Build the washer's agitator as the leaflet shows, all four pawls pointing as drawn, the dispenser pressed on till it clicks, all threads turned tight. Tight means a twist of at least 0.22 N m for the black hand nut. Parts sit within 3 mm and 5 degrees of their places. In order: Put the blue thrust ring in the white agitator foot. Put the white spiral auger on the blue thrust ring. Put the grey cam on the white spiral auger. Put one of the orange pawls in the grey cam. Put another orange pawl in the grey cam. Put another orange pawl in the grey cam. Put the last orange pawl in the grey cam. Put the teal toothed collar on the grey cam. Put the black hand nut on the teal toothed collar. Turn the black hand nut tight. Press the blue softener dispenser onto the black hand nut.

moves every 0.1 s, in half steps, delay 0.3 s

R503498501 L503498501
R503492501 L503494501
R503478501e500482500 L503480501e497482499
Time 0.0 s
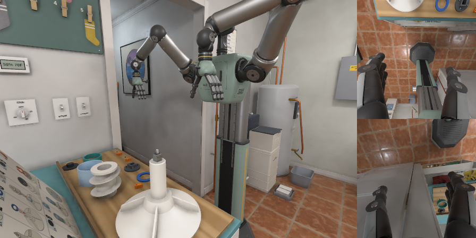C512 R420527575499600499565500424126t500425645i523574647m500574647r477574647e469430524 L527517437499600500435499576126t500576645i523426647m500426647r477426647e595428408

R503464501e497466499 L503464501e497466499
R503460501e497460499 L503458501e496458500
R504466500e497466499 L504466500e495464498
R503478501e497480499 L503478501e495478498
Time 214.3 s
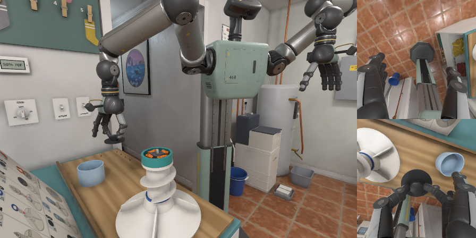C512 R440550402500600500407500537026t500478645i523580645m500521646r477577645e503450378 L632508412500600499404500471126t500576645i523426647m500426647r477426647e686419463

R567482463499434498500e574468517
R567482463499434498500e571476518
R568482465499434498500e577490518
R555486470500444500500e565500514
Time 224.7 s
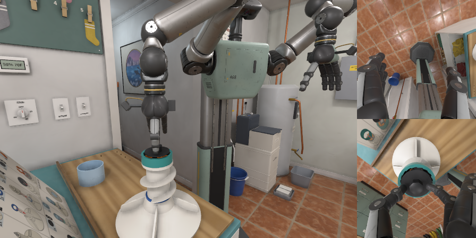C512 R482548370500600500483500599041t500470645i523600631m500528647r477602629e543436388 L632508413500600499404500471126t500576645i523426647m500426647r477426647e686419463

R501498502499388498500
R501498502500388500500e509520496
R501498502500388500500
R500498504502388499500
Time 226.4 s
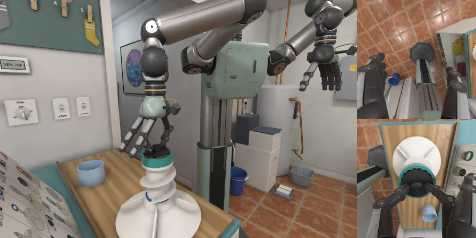C512 R483548369500600500433499426028t500477645i523599632m500522647r477602630e549448384 L632508413500600499404499471126t500576645i523426647m500426647r477426647e686419463

R499500503500554500500i500498502r500494505e494488502
R499498503500586500500r500493505
R499498503500602500500
R497498503501606502500i500499500e493482505
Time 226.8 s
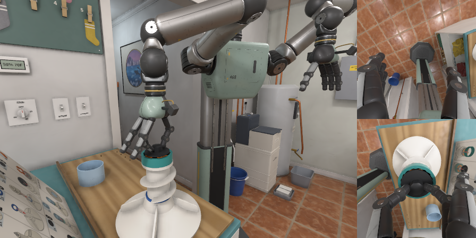C512 R482548369500600500423500436025t500478644i523589640m500521646r477595636e548448384 L632508413500600499404499471126t500576645i523426647m500426647r477426647e686419463

R497498503499606503500i500498501r500498501
R499498503499608503500i500497502r500497501
R499498503500606500500i500495503r500497502e489480505
R499500503500606500500i500496502r500496502
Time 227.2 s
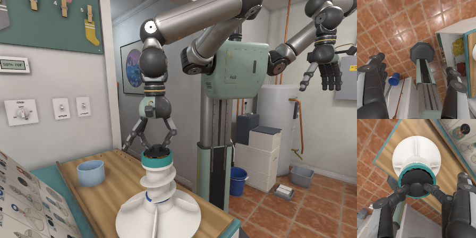C512 R482548369500600500400500506025t500478645i523589640m500521647r477589640e546444385 L632508413500600499404499471126t500576645i523426647m500426647r477426647e686419463

R499498503501606502500i500498501r500496502
R500498504501606502500i500498501r500498501e492480508
R500498504499606503500i500497501r500497501
R500498504498608501500
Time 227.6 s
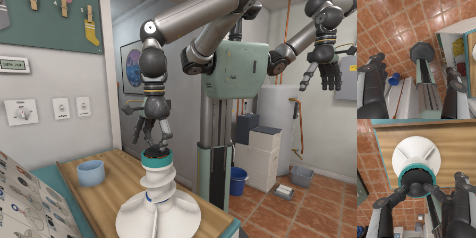C512 R482548370500600500435500576025t500478645i523584643m500521647r477584643e544440386 L632508413500600499404500471126t500576645i523426647m500426647r477426647e686419463

R500498504500608500500
R501498502500608500500i500497501r500497501e485478506
R501498502500606500500
R501498502500608500500
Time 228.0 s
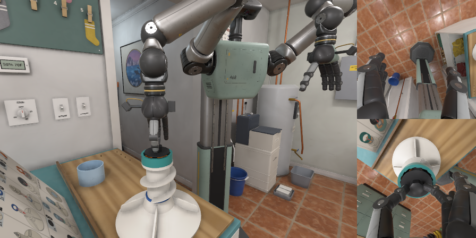C512 R482548370500600499510501599025t500478645i523581644m500521647r477580644e542436388 L632508413500600499404499471126t500576645i523426647m500426647r477426647e686419463

R501498502500608500500
R503498501500608500500e487480510
R503496501500606500500
R503496501500606500500
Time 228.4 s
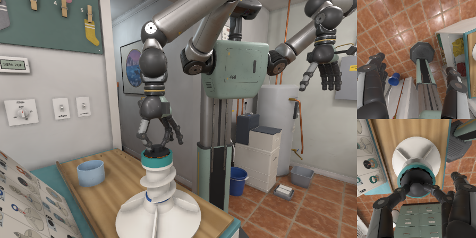C512 R482549370500600500579500561025t500478645i523579645m500521647r477578645e539431389 L632508413500600499404500471126t500576645i523426647m500426647r477426647e686419463

R502498499500606500500
R502498499500606500500e478480509
R502496499500606500500
R500496500500608500500
